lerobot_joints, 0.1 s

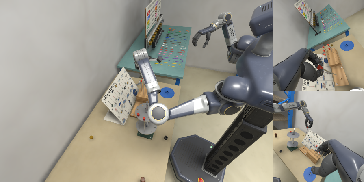R joints 85 67 -34 109 116 -102 -2, 332 -292 1232, 0 42 -91, 79 55 26, 50, tips 15 14 124, 21 80 125, 4 79 126, -12 80 122, -28 82 109. L joints 37 84 -62 79 90 -81 -19, 557 118 1155, 1 0 -100, -52 85 0, 7, tips 16 -34 124, 25 -55 125, 6 -56 126, -10 -43 56, -22 -41 51. Torso joints 645. Base. Camera 165 760 1753, 41 -58 -71, -84 -55 -4
{"right_j1.pos": 85.0, "right_j2.pos": 66.6, "right_j3.pos": -34.4, "right_j4.pos": 108.7, "right_j5.pos": 116.2, "right_j6.pos": -101.7, "right_j7.pos": -1.6, "right_grip.pos": 52, "right_thumb_x.pos": 14.9, "right_thumb_y.pos": 14.2, "right_thumb_z.pos": 124.5, "right_index_x.pos": 21.0, "right_index_y.pos": 79.5, "right_index_z.pos": 125.2, "right_middle_x.pos": 4.0, "right_middle_y.pos": 79.4, "right_middle_z.pos": 125.6, "right_ring_x.pos": -12.5, "right_ring_y.pos": 79.9, "right_ring_z.pos": 121.7, "right_little_x.pos": -27.6, "right_little_y.pos": 81.7, "right_little_z.pos": 109.3, "left_j1.pos": 36.8, "left_j2.pos": 84.2, "left_j3.pos": -61.5, "left_j4.pos": 78.9, "left_j5.pos": 90.0, "left_j6.pos": -81.2, "left_j7.pos": -19.1, "left_grip.pos": 7, "left_thumb_x.pos": 15.5, "left_thumb_y.pos": -34.1, "left_thumb_z.pos": 123.9, "left_index_x.pos": 24.5, "left_index_y.pos": -55.1, "left_index_z.pos": 125.3, "left_middle_x.pos": 5.7, "left_middle_y.pos": -56.5, "left_middle_z.pos": 125.6, "left_ring_x.pos": -10.5, "left_ring_y.pos": -42.5, "left_ring_z.pos": 56.0, "left_little_x.pos": -21.9, "left_little_y.pos": -41.1, "left_little_z.pos": 50.9, "t1.pos": 645.1, "forward.pos": 0.0, "left.pos": 0.0, "turn_left.pos": 0.0}

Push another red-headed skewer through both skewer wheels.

{"right_j1.pos": 85.0, "right_j2.pos": 66.6, "right_j3.pos": -34.4, "right_j4.pos": 108.7, "right_j5.pos": 116.2, "right_j6.pos": -101.7, "right_j7.pos": -1.6, "right_grip.pos": 52, "right_thumb_x.pos": 15.1, "right_thumb_y.pos": 14.2, "right_thumb_z.pos": 124.1, "right_index_x.pos": 21.0, "right_index_y.pos": 78.8, "right_index_z.pos": 125.9, "right_middle_x.pos": 4.0, "right_middle_y.pos": 79.3, "right_middle_z.pos": 125.6, "right_ring_x.pos": -12.5, "right_ring_y.pos": 79.5, "right_ring_z.pos": 121.7, "right_little_x.pos": -27.6, "right_little_y.pos": 81.7, "right_little_z.pos": 109.3, "left_j1.pos": 40.3, "left_j2.pos": 86.2, "left_j3.pos": -56.4, "left_j4.pos": 72.5, "left_j5.pos": 99.6, "left_j6.pos": -92.4, "left_j7.pos": -37.7, "left_grip.pos": 0, "left_thumb_x.pos": 17.1, "left_thumb_y.pos": -49.7, "left_thumb_z.pos": 118.7, "left_index_x.pos": 22.1, "left_index_y.pos": -48.6, "left_index_z.pos": 122.8, "left_middle_x.pos": 5.6, "left_middle_y.pos": -49.4, "left_middle_z.pos": 122.4, "left_ring_x.pos": -10.7, "left_ring_y.pos": -42.7, "left_ring_z.pos": 55.7, "left_little_x.pos": -21.3, "left_little_y.pos": -40.7, "left_little_z.pos": 51.3, "t1.pos": 645.0, "forward.pos": 0.0, "left.pos": 0.1, "turn_left.pos": 0.0}
